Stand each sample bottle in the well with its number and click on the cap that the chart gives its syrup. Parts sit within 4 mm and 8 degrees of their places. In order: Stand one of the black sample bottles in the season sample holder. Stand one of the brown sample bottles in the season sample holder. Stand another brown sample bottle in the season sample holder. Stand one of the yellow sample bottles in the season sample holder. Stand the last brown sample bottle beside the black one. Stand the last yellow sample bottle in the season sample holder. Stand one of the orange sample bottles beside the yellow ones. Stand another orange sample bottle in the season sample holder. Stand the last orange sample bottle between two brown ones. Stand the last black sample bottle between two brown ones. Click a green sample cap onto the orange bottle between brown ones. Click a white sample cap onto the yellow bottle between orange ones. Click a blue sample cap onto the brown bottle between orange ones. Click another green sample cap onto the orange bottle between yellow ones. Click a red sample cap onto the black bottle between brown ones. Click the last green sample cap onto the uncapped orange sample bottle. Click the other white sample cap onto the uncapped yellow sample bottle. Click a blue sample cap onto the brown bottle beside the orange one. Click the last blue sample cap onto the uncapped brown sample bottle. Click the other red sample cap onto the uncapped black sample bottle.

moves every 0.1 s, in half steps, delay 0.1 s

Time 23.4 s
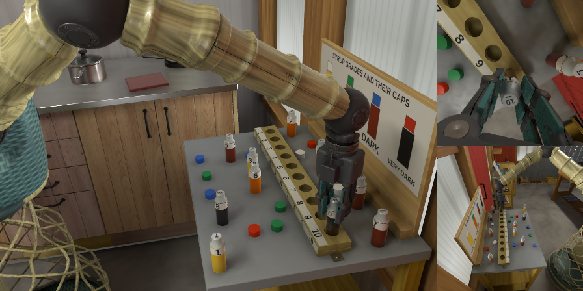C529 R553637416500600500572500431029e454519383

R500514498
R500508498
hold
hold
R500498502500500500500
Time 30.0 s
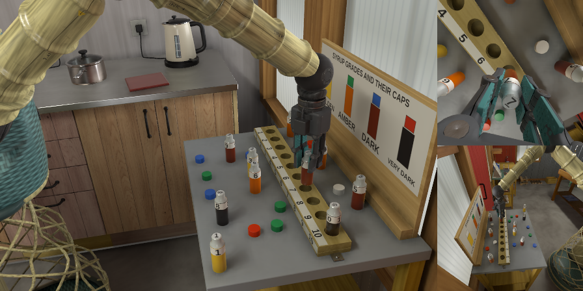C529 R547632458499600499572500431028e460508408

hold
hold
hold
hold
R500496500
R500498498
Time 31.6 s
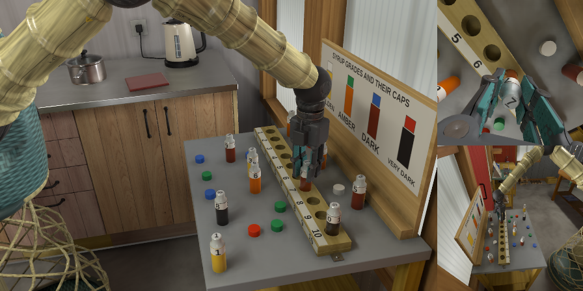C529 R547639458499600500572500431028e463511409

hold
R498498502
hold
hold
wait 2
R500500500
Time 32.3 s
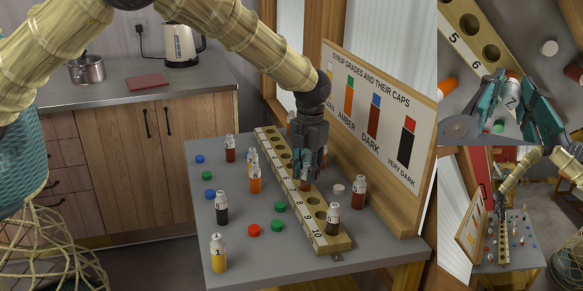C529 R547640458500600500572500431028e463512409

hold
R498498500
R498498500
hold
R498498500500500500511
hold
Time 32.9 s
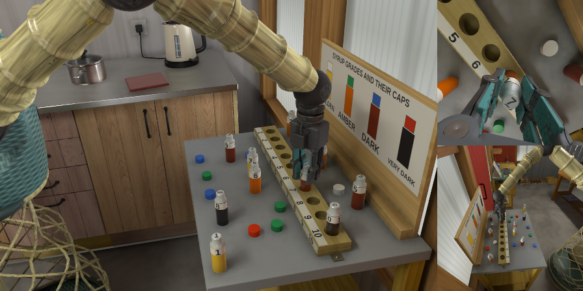C529 R547641458500600500572500431029e463512408

hold
hold
R500490502
R500472502
R500452502
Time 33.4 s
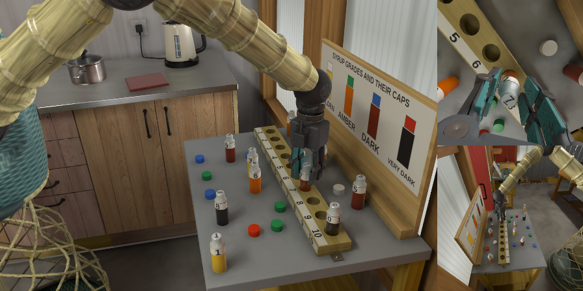C529 R547639458499600500572500431040e463512408

R498438500
R508440498500500500511
R524454492
R548474481
R570488471e524534500
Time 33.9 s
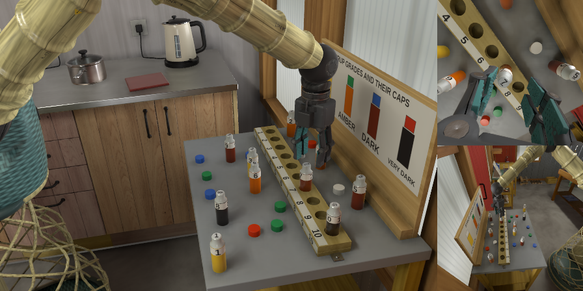C529 R550625456500600500572500431050e459507407

R581496465e532546503
R587502462e536552511
R581506467
R568506473
R546508481
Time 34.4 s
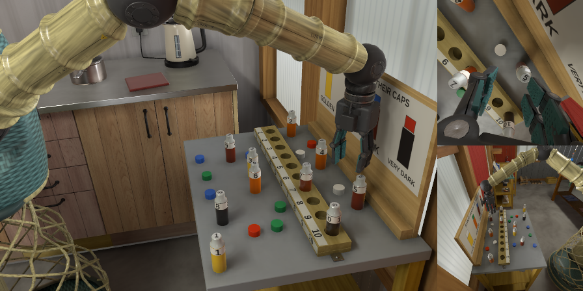C529 R574626446499600500572501431051e469522410

R524514490
R508514498
R500506502
hold
R498498500
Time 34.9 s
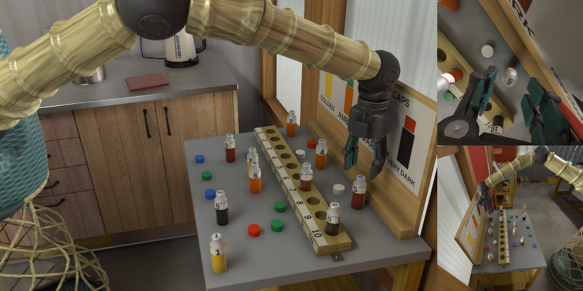C529 R577628445499600500572500431051e471525412

hold
R498510502
R496528502
R498544502
R500552500
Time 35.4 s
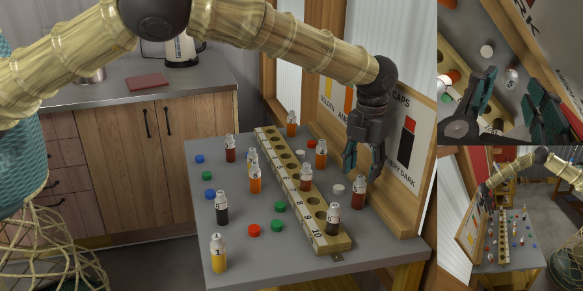C529 R577633445499600500572500431050e472526412

R498550500
R498540500
R498522502e504514494
R498508502
hold
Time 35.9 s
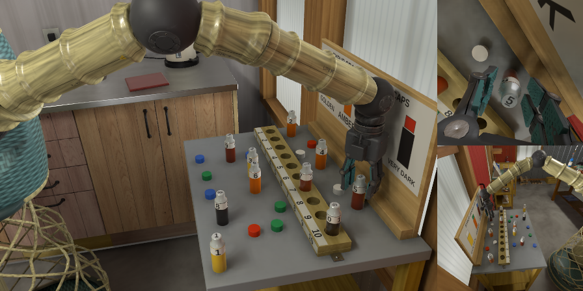C529 R577643445499600500572501431051e475531413

hold
R498498502500500498471
R498498500
hold
hold
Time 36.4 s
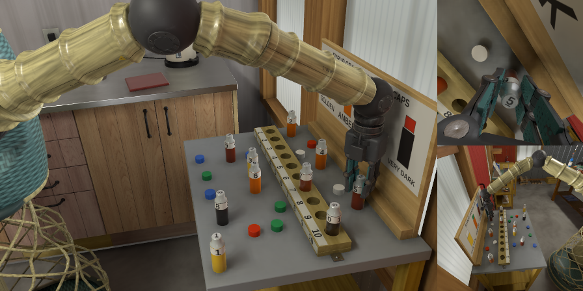C529 R577643445500600500572500431029e475531412

hold
hold
R498488502500500500490
R498470502
R494458508
R486458516
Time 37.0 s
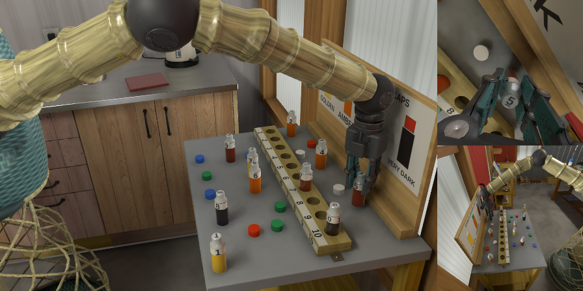C529 R577640445500600500572500431029e474530412

R471466535
R453472557
R439476573
R433478581e480456520
R431484581e482460522
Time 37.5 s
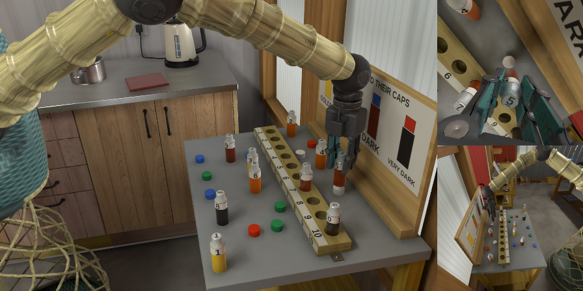C529 R566632458500600500572499431029e469519414

R431486581e482460526
R431486581e483460530
R431488583e485464534
R439490573
R453496557
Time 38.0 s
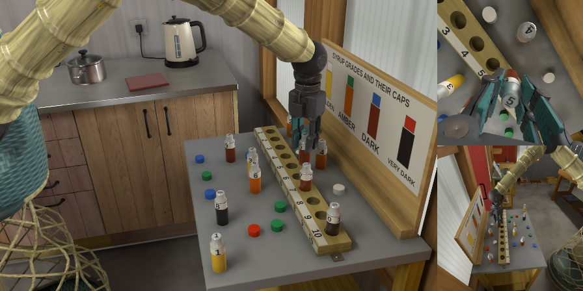C529 R548629480501600500572499431029e464508422

R469506537
R486518516
R496520504
hold
hold
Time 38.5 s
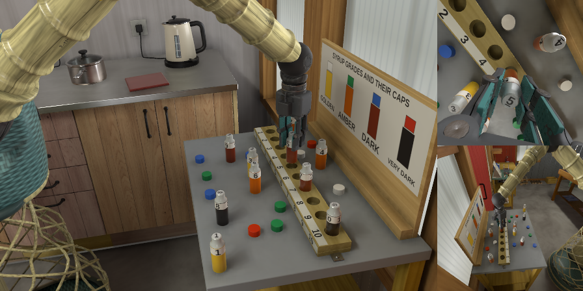C529 R542632486500600500572500431028e464505427

hold
hold
R500510500
R500520500
R500526500
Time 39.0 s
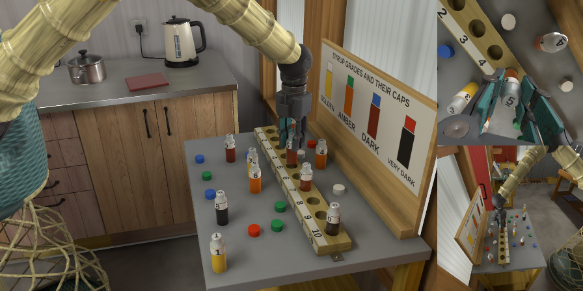C529 R542634486500600500572500431028e465506428

R500524500
R498522500
R498520500
hold
R500502502
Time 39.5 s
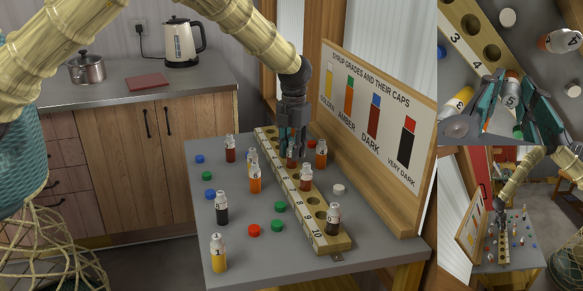C529 R542640486500600500572500431028e466509429

hold
hold
R498498500500500500511
hold
hold
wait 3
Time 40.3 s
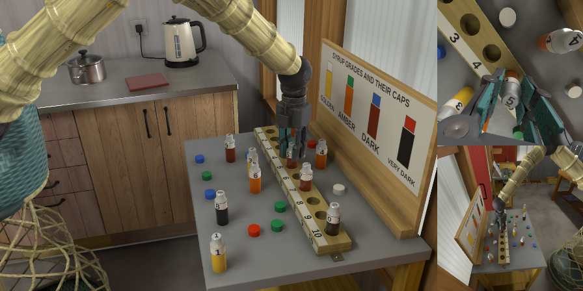C529 R542640486500600500572500431040e467509429

R500496502
R500478502
R498458502e488484486
R492442500e482476482
R484440500500500500511e476470484
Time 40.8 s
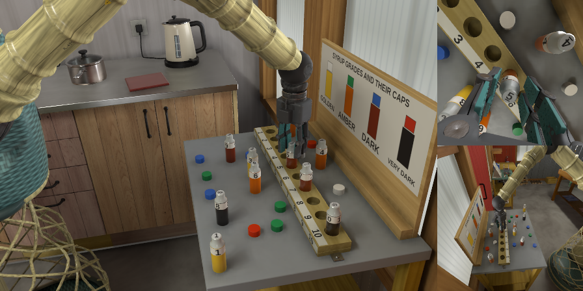C529 R542636486500600500572500431040e465507428

R466448503e470464487
R444464503e466460487
R420482505e462458489
R406494506e460458491
R410502504e466464495
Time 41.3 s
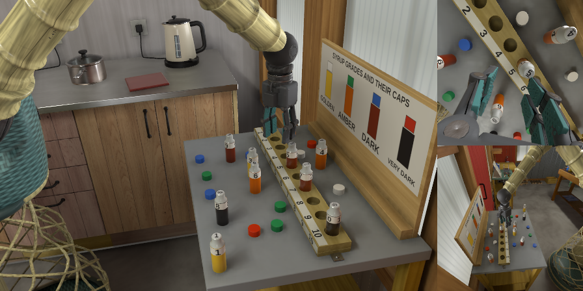C529 R528625487501600500572500431051e454494423

R426506503e474474498
R454514503
R480518502
R494514502
hold
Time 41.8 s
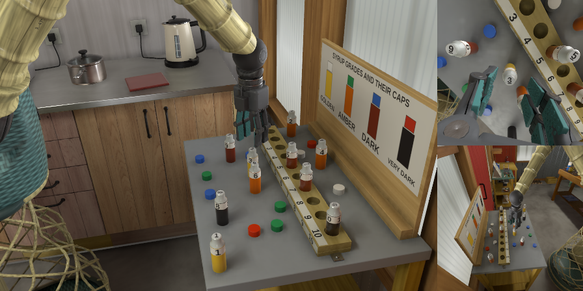C529 R514627487501600500572500431051e450491424

hold
hold
R500518500
R500540500
R500554500
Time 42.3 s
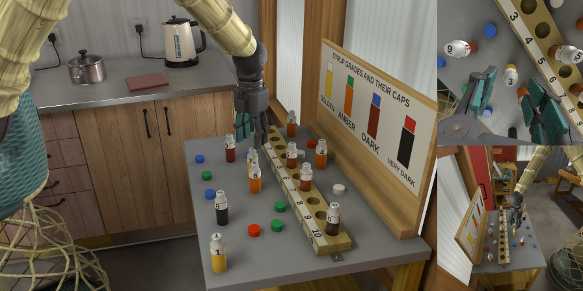C529 R514629487500600500572500431051e451492425

R500556500
R498546500
R498534500e518518508
R498518500
hold
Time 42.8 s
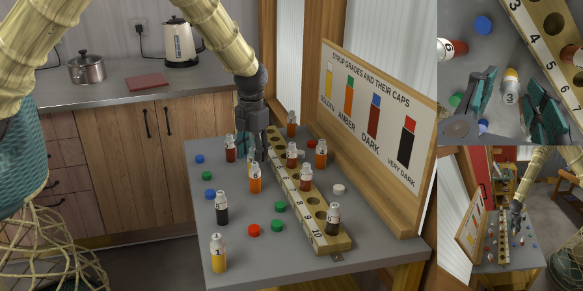C529 R514643487500600500572500431051e458497429

hold
R498496502500500500471
hold
R500500500
R500500500
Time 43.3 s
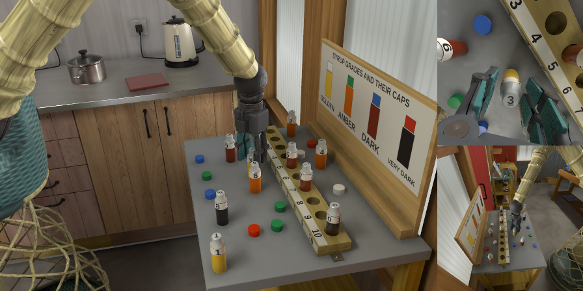C529 R514643487500600500572500431029e458497429

hold
hold
R500498500
R502482504500500500490
R506464508
R516452522
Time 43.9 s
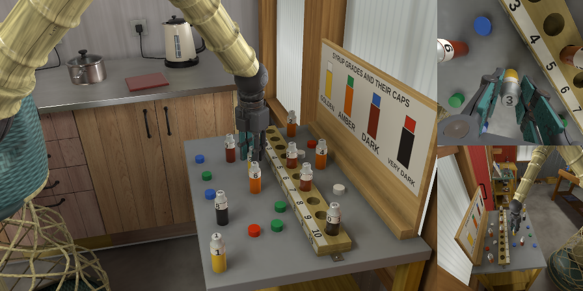C529 R515641488500600500572500431029e457497428

R529450538
R547460555
R559472569e525522544
R565484575e533532551
R563492573e533534557
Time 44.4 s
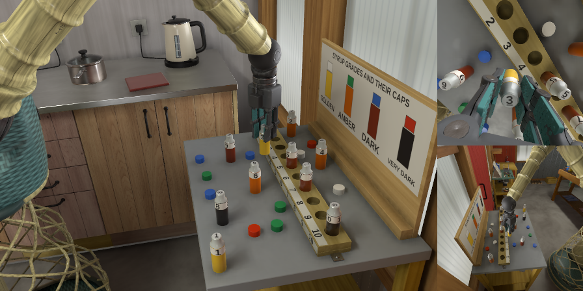C529 R526630501499600500572500431029e458497434

R555496565e529532554
R543500553e525530544
R527508534
R512514514
R504510504
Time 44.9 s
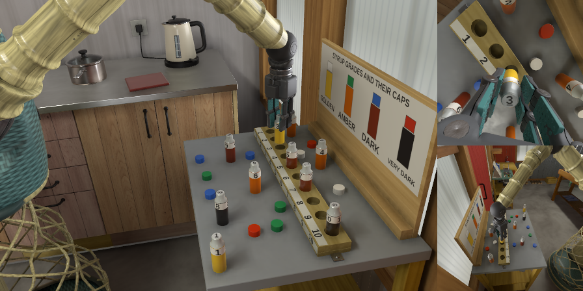C529 R538632515500600500572500431029e466506447

hold
hold
hold
R498510500
R498520498
R498526500
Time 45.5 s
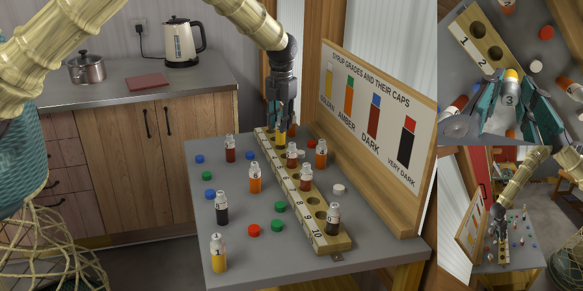C529 R538633515500600500572500431029e467507448

R498524500
R498522500
R498518500
R500512500
hold
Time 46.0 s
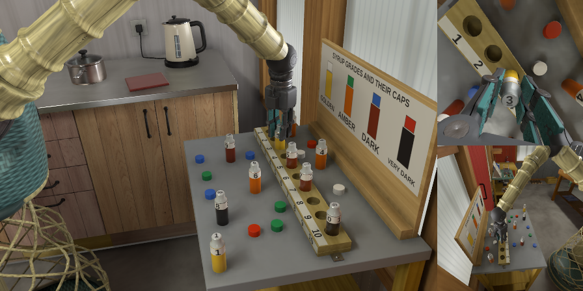C529 R538639515500600500572500431029e468509449

hold
R498500500498500500511
hold
R500500502
hold
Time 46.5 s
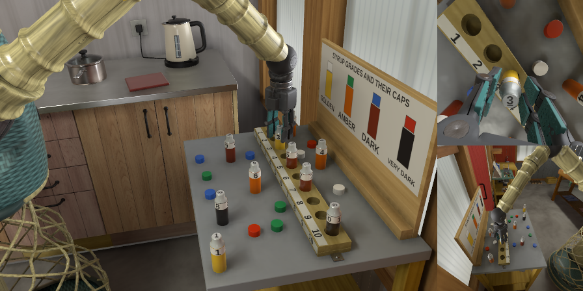C529 R538640515499600500572500431040e469510450

R498496500
R498478500
R500458500
R498442502e484476480
R492438500500500500511
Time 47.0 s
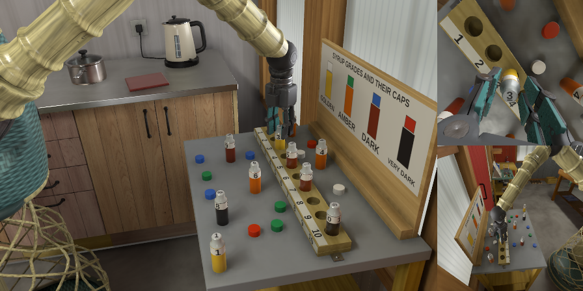C529 R538634514500600500572500431040e466506448

R470450499500498500500
R446466497500496500500
R420482495500492500500
R402490492500490500500
R394498490500490500500e460456477
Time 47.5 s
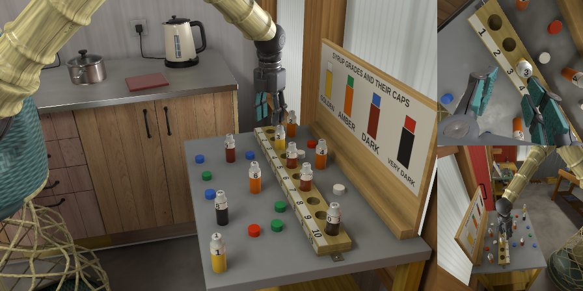C529 R527625514500600500574500433051e460498443

R396502490500490502500e464462479
R406506492500492502500e470470487
R424508493500492502500
R452514497
R478518498
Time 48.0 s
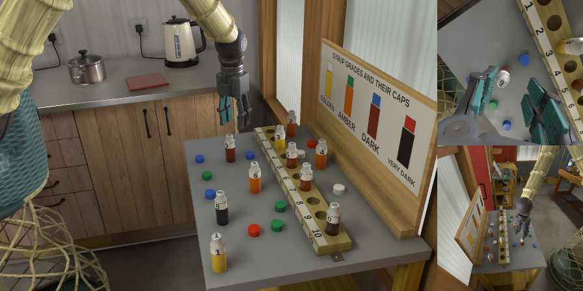C529 R502626511500600500580500440051e450487439

R494514500
R498504500
hold
hold
R500520502
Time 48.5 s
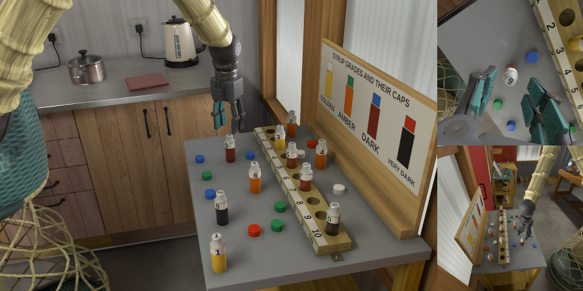C529 R499628511500600500580500440051e450487440

R500540502
R500554500
R500556500
R498548500e522522520
R498532500e514516514
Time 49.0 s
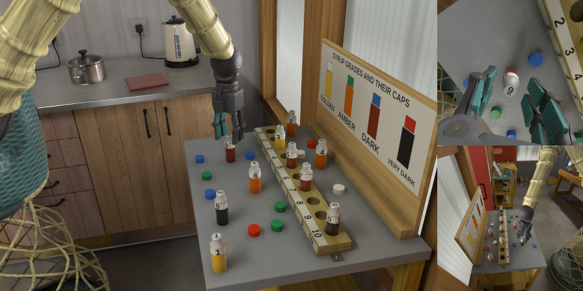C529 R499639511499600500580501440051e454492445

R500516500e506508508
Re502504502
hold
R498498500500500500471
hold
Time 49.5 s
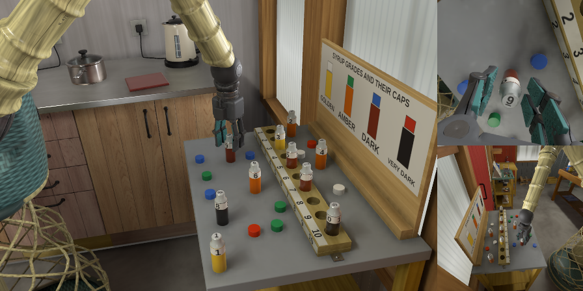C529 R499643511500600500580501440051e456494447

hold
R500500502
R500496502
R500480500
R502460498
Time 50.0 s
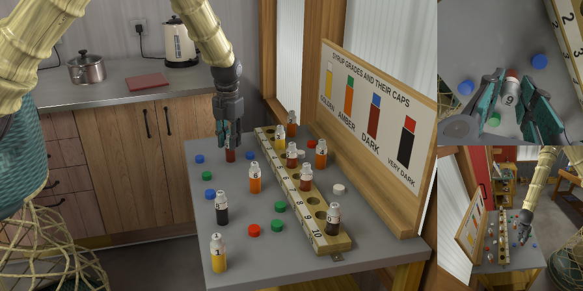C529 R499643511499600500580501440029e456494447

R506434490500498498490
R512416480e469472445
R521414466500496500500
R531424451500496502500
R541442437498494502500
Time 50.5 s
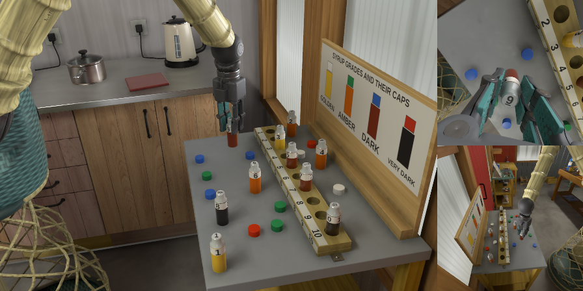C529 R502626507500600500581500442028e449487435

R547458427498492500500
R553474419500492500500e497516426
R555486415500492500500e503524426
R556500411498492498500e505530434
R555508413498492498500
